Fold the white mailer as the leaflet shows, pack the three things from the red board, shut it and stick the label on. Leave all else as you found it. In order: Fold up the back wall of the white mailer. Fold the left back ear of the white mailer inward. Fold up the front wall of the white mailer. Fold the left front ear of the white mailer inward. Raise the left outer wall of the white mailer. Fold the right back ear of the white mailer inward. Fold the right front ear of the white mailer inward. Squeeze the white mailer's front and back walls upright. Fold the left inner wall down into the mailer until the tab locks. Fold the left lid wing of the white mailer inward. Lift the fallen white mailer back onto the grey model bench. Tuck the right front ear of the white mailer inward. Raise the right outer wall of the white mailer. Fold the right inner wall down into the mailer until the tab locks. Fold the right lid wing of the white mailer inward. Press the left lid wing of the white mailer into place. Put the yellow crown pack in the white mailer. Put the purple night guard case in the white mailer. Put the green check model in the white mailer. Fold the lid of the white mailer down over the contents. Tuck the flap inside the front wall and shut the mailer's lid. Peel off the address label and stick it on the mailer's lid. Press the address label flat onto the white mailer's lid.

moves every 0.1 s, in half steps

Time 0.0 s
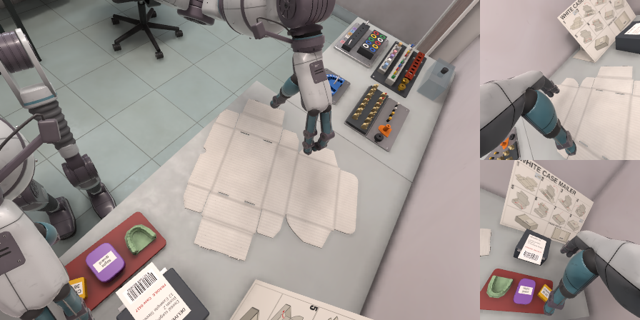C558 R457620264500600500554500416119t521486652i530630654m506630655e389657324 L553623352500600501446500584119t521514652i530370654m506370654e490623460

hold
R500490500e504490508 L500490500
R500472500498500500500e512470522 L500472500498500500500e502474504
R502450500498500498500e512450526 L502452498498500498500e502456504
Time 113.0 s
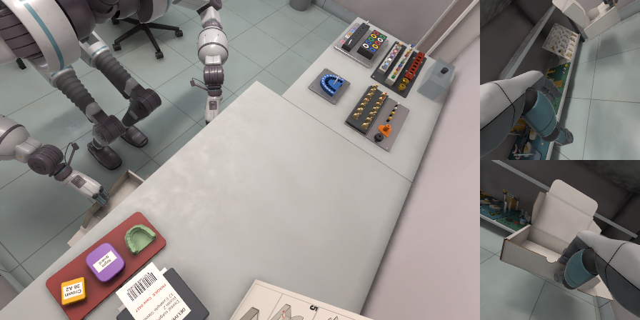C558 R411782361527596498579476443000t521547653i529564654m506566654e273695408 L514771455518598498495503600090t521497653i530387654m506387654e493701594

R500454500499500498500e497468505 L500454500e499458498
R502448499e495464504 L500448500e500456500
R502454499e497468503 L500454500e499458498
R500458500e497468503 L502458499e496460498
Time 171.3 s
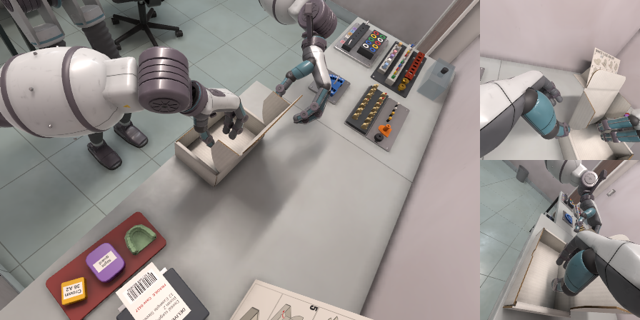C558 R512639351517598487575495566035t521530653i530586655m506586654e376612336 L555632374440557445430494571056t521480653i529404655m506404655e518614524

L500502500
R498498501
hold
hold
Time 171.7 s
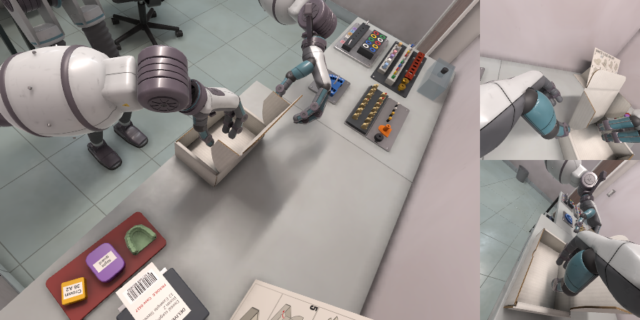C558 R512639351517598487575495566035t521530653i530586655m506586654e376611336 L555632374440557444430494571056t521480653i529404655m506404655e518614524

R501528502 L496502498t500497500i500505500m500504500
R503556503 L490502495499500498500t500495500i500506500m500505500
R504570505 L489502494i500506500m500505500
R505562503 L489500494t500496500m500505500
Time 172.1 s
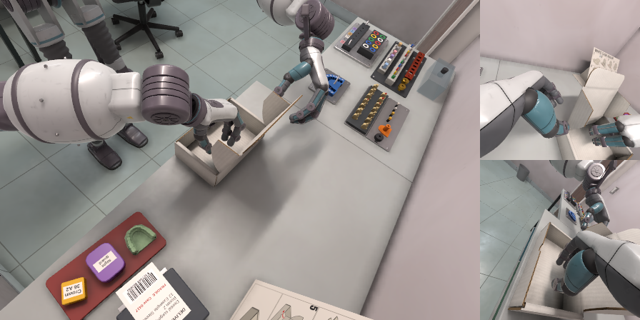C558 R512650352517598488575495566035t521530653i530586655m506586654e375615338 L554632373440557444429495571046t522476653i529411655m506409655e517614524

R501550502 L489500494t500496500
R500538500 L486502493t500496499i500504499e501498502
R498528501 L486500493499500498500t499500500i500501500
R498524501 L486502493t500498500i500501500m500502500
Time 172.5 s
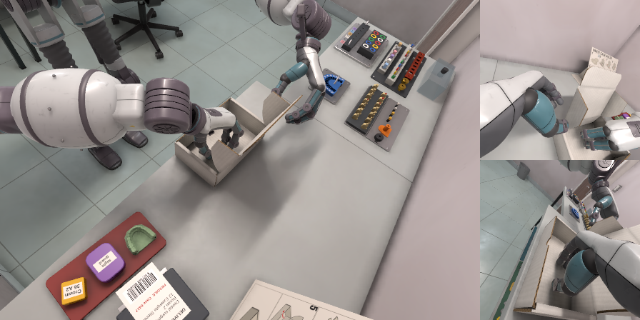C558 R512656352517598487575495566035t520530653i530586655m506586654e375617340 L551632371441558444429496571040t521473653i529413655m506412655e517614524

R500524500 L479506491501498502500t500499500i500501500m500501500
L474504485504496507500t501491498i500507498m500503499
L478502477508494512500t500498500i500502500m500502500
Rt502499501 L484500472510492515500t500498500i500501500m500501500
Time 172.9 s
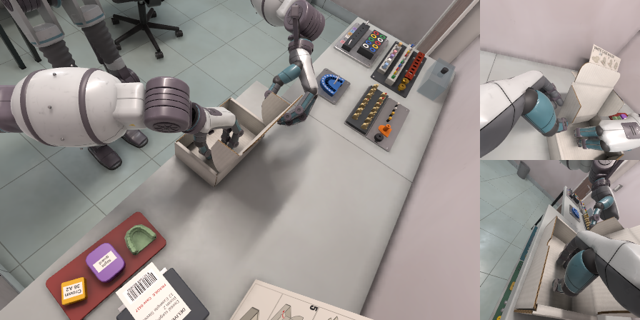C558 R512656352517598486576496565035t520530653i529585655m506586654e375617340 L546633369439556444427489568034t521469653i529416654m506415654e517615523

Rt503499501i501501500 L487500469510490518500t500498500i501501500m500501500
L488500468510488515500t501495499i500504499m500502499
Ri501502500 L492500472505486509500t501494499i500504499
Rt503499501 L493498480501488504500t501494499i500504499m500502499
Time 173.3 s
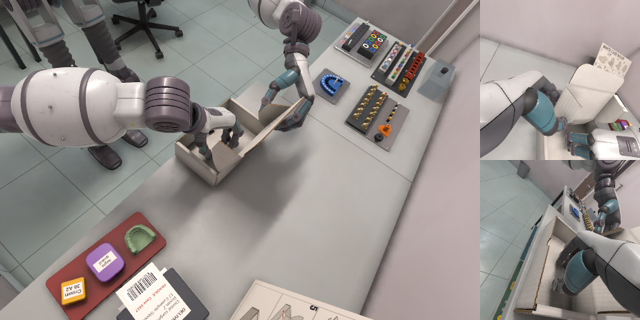C558 R512656352517598486576496565035t520530653i530586654m506586654e375617340 L543633363439553441423479560027t521465652i530419653m506416653e517615519

Rt503499501 L494500487498492501500t501498500i500501500m500501500
L498498491497494500500i500501500
Rt504499501i500501500 Lt501499500i500503500m500501500
Lt501498500
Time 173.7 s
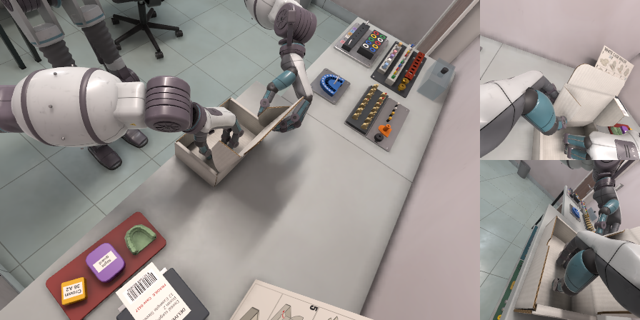C558 R512656352517598486576497565035t520530653i530586654m506586654e375617340 L542632362441552438421480558025t521464652i530420654m506417653e516616519

Rt504498501 Lt501497500i500504500m500502501
Lt501495499i500504499m500502500
Rt505498501 Lt501494499i500505499m500503500
Lt501493499i500506499m500503500
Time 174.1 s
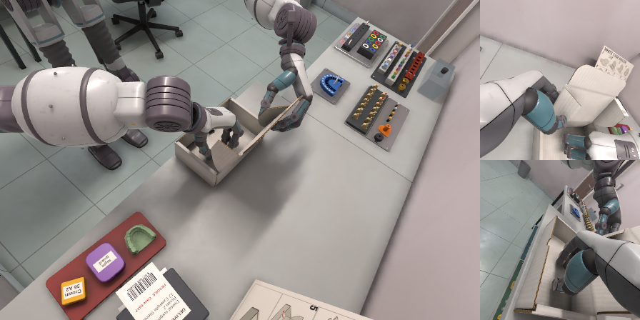C558 R512656352516598486575497566035t520530653i530586654m506586654e375617340 L542632362441552438421480558021t521462652i530422654m506420654e516616519

Ri500501501 Lt501493499i500506499m500503500
Lt501493499i500506499m500503500
Rt505497501 Li500506498m500503499
Lt500494498i500507498m500503499
